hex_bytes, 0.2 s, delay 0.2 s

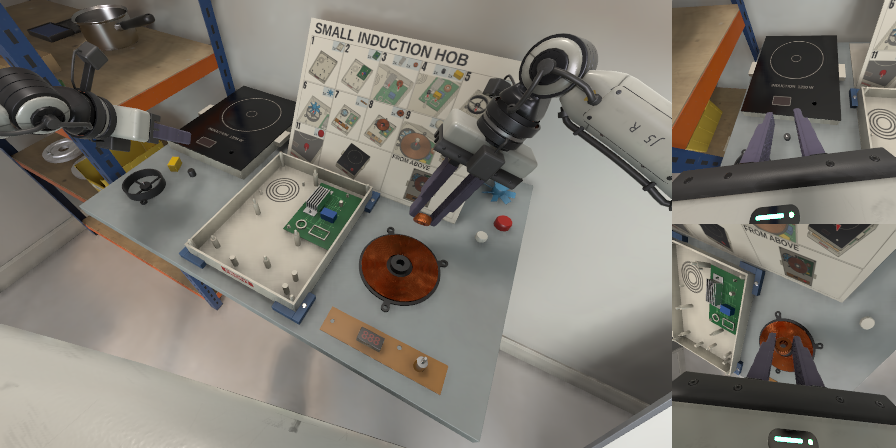R 156 399 334, -35 93 -3, 90 33 -28, 28. L -336 381 529, 18 69 70, 97 0 -25, 34. Base. Head 15 52. Camera 491, 0 79 61, 100 0 0

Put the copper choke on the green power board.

85875085B82B8E9691FFF800800800800800800BC2800800800800800
